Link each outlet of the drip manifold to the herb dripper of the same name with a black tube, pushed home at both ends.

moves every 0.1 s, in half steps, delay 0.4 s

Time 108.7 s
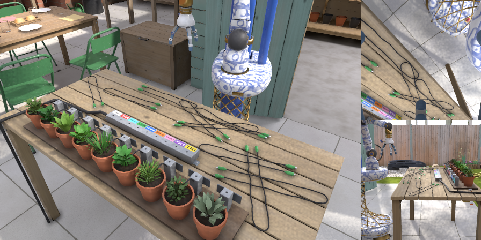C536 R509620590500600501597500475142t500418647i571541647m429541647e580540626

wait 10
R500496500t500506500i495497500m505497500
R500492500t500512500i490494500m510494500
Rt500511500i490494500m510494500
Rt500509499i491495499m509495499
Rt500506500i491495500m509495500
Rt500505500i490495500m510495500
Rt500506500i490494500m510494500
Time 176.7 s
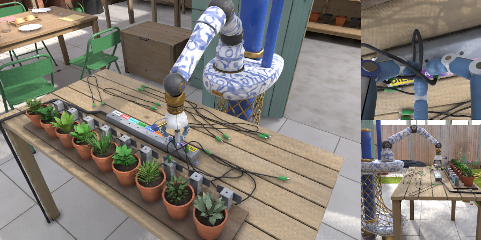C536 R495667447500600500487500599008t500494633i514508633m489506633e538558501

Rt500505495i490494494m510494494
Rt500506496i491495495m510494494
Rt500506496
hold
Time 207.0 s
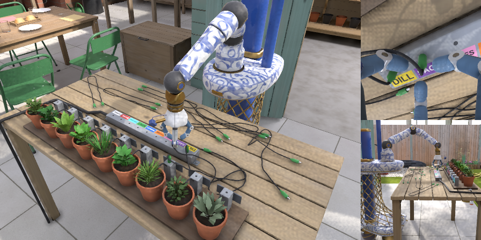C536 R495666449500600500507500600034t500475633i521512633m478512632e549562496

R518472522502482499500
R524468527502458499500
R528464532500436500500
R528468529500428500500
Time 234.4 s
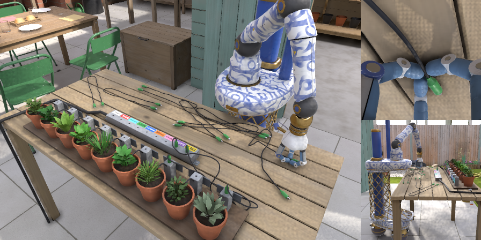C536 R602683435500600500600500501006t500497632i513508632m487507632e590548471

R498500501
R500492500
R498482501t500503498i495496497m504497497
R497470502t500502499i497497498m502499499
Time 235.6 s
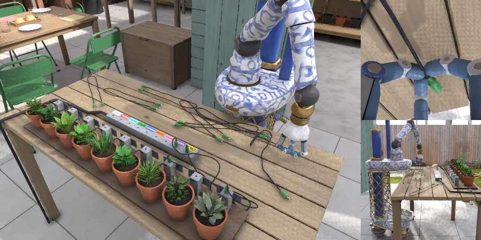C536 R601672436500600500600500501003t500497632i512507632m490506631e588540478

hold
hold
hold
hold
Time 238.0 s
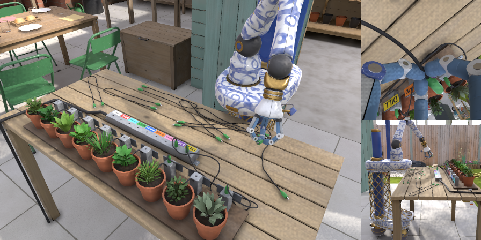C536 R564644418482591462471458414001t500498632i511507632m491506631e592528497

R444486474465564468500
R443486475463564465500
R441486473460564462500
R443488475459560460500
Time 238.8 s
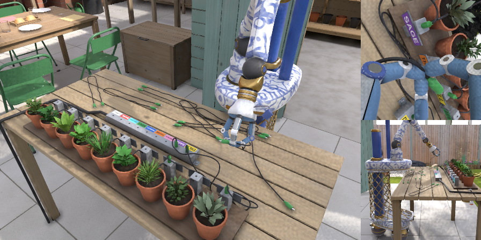C536 R538637406471575441405472511001t500498632i511507632m491506631e575527494

R444504474455550451500
R446508472454548449500
R445514475453546445500
R449524477453542445500
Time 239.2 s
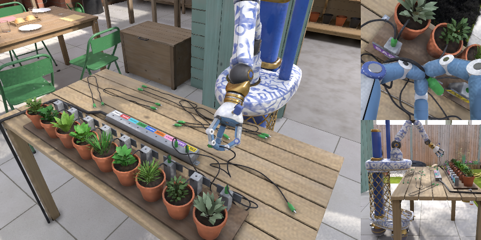C536 R524636400466563431420519557001t500498632i511507632m491506631e553531493

R452532478457536450500
R464538484472522468500
R480538492
R493524497i494496496m504497497
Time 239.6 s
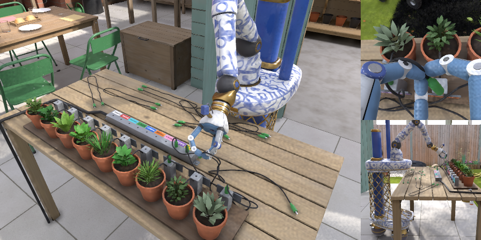C536 R514638395463553424455561565001t500498632i511507632m491506631e539538492

R500510500t500502499i496497498m502498499
Ri497497498m501499499
hold
hold
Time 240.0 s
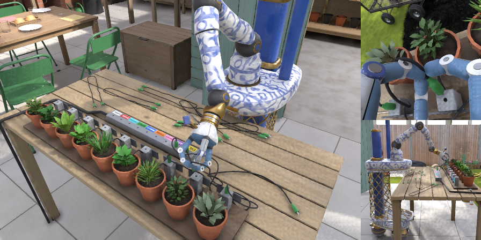C536 R507646392462547421477578558001t500498632i511507632m491506631e523551491

hold
hold
hold
R501500502
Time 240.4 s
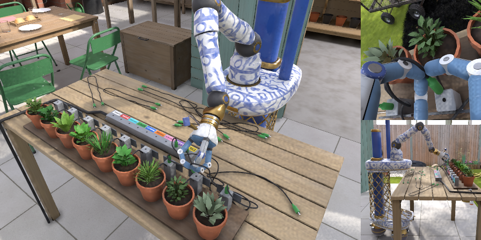C536 R507646392462547421476578558002t500498632i511507633m490506632e523552491

R504504502
R505508504
R505510504
R504508502
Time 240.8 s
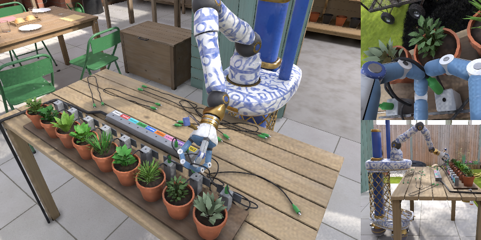C536 R507646392462547421476578558002t500498632i511507633m490506632e523551491

R504510502
R503512500
R503510500
R502508499
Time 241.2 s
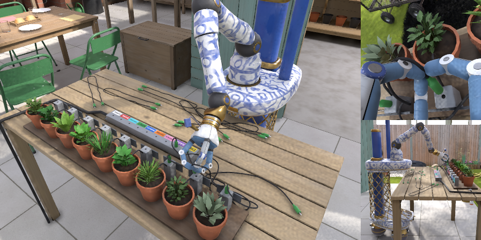C536 R508648392462547421476578558002t500498632i511507633m490506632e523553490

R502508499
R502508499
R502508499
R502508499
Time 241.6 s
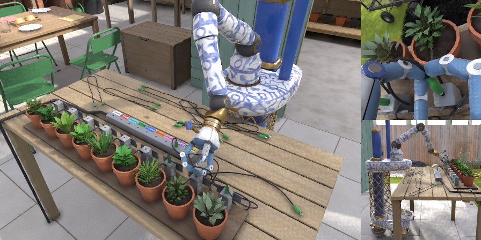C536 R509650392462547421476578558002t500498632i511507633m490506632e522554489

R502508499
R502510499m503498498
R498498501t500504498i495497497
R500494503
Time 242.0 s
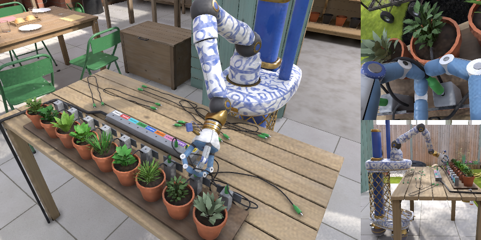C536 R509652392462547421476578558003t500497632i512507633m490506632e522556488

hold
Rm503498498
hold
hold
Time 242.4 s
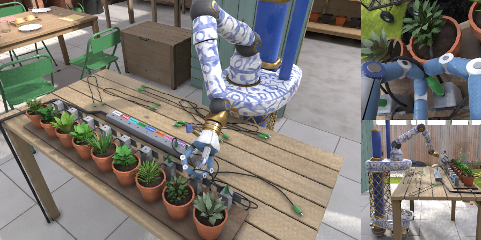C536 R509652392462547421476578558002t500497633i512506632m490506632e522556488

R500502503
hold
Rt500502498i496498498m502498499
Rt500503497i495498497m503498498
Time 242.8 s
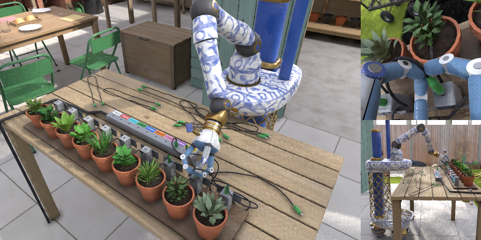C536 R509652392462547421476578558002t500498633i512506632m490506632e522556488

Rt500504497i494498497m504498498
Ri493497496m505497497
R500502500502500499500t500505497
R500502503513502493500
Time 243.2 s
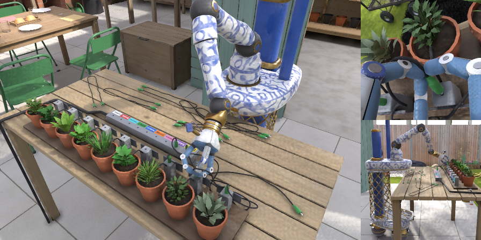C536 R509652392462547421476578558002t500497633i512506632m490505632e522556488

R502502506525502487500t500504498i494498497m503498498
R505500506531500485500i495498497m503499498
R503500508533500484500t500503498i495499498
R503502508533502484500i496500498m501500499
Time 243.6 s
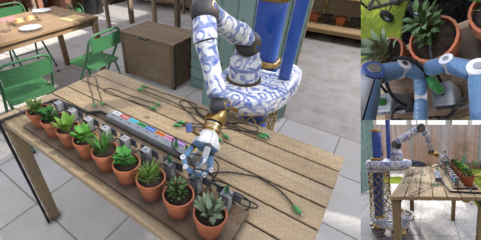C536 R509653392462549422477577559002t500497632i512506632m491505632e522556488

R504504509533502484500
R506506508528502485500
R506502501522500486500e637500436
R503498498522500489500
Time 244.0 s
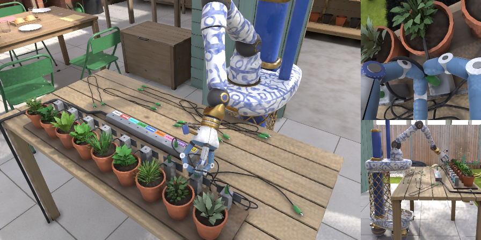C536 R510653394468569435486564576002t500497633i512505632m491505632e531547487

R501496502526502489500
R502496506531502488500t500502499m502499499
R500500507532500487500i497499499
R499502506532500487500
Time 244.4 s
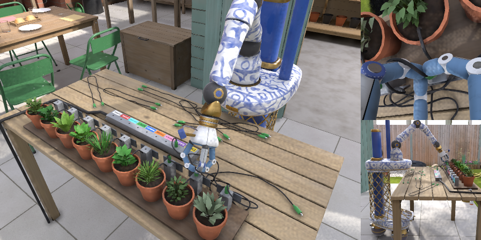C536 R511654396478585452493548588002t500498632i512505631m490506632e562545474

R500504503532502487500
R500504500532502487500
R500506500533500484500
R498506501528500485500
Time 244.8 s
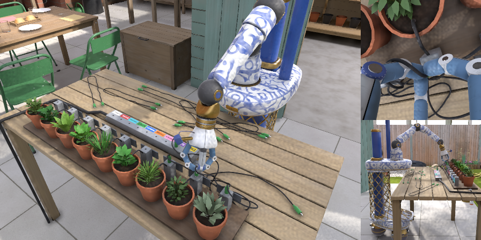C536 R511654397486594470497530595002t500498633i511505632m490506632e569551467

R498506501517500490500
hold
hold
hold
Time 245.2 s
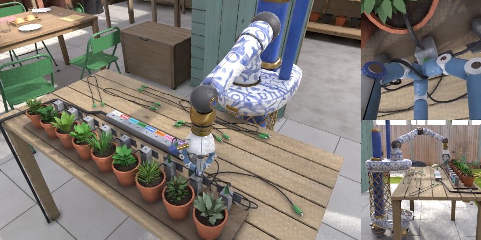C536 R512654398497600496500504600000t500498632i510504631m490506632e564565459

R497506500t500503498i497500499m504497498
R497508500
R497512500
R497516500
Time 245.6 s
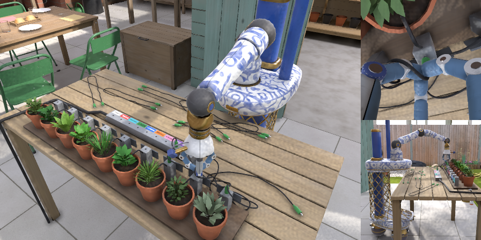C536 R512654398499600499500501600000t500498632i510504631m490506632e563567459

R499518498
R500518500i496500499m505498498
R501518502
R498516501t500504497i495500498m505498497
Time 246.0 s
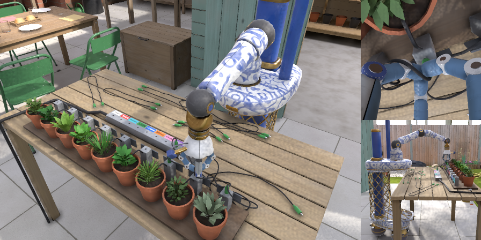C536 R511655398499600499500501600000t500499632i510503631m490505631e562567458

R498512501i493500497m506497496
Rt500505497i493499497m507497496
Rt500505496i492499496
Rt500506496m508497495
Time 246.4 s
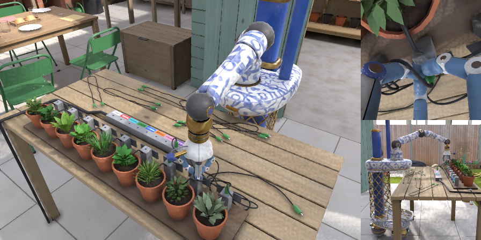C536 R511658398499600499500501600000t500498632i511503631m490505632e562569458

Ri492498496
R500502503t500499498i496501498m504499497
R500500503t500487500i504505501m495504500
R498498501t500479501i509509502m490507501
Rt500479502i510509503m490508502
R500498500t500483501i508508502m492506502
R502496499t500489500i504503501m496502501
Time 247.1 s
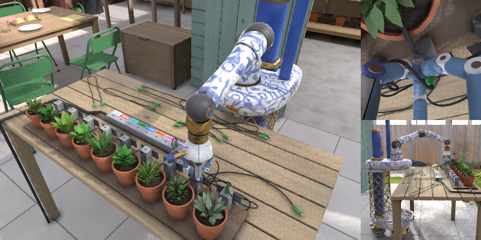C536 R511658398499600499500501600003t500496631i512503630m489504631e562569458

Rt500497500i501501500
R500496500t500503500
hold
Rt500503500
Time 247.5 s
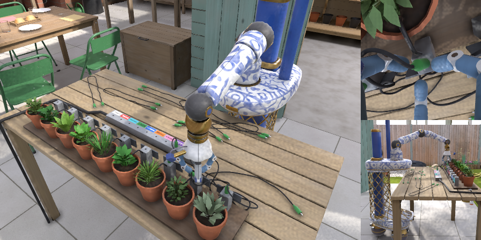C536 R511658398499600499500501600035t500472633i521512633m479512633e562569458

hold
Rt500501500
hold
hold
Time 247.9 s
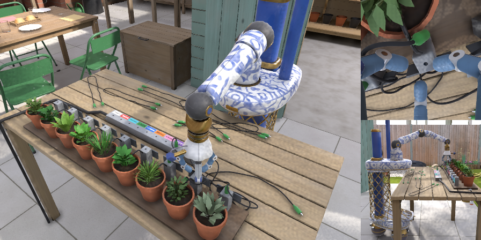C536 R511657398499600499500501600033t500475633i521512633m479512633e562569458

R502498506
R503494510
R504486516
R507478520
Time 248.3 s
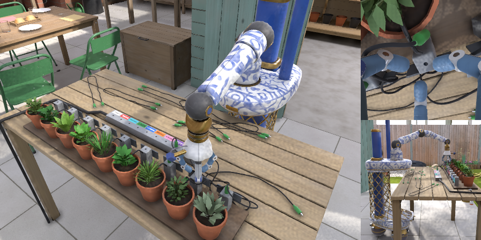C536 R511657398499600498500502600033t500476633i521512633m479512633e562569458

R511470519
R514462517
R514462512
R510468507
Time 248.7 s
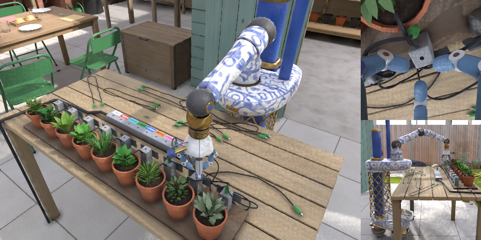C536 R512655400499600498500502600033t500476633i521512633m479512633e563566459

R504480502
hold
hold
hold
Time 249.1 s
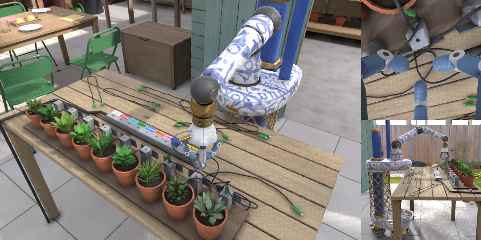C536 R515647403499600498500502600033t500476633i521512633m479512633e567559462

hold
hold
hold
hold
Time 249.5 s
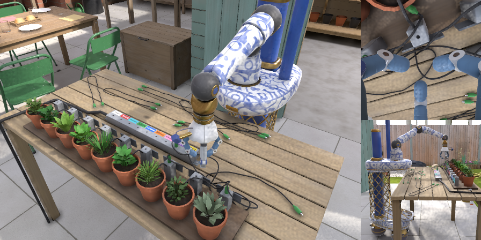C536 R515646403499600498500502600033t500476633i521512633m479512633e567558463

hold
hold
R505500494500498500500t500505500i495497500m505498500
R511502485500494500500
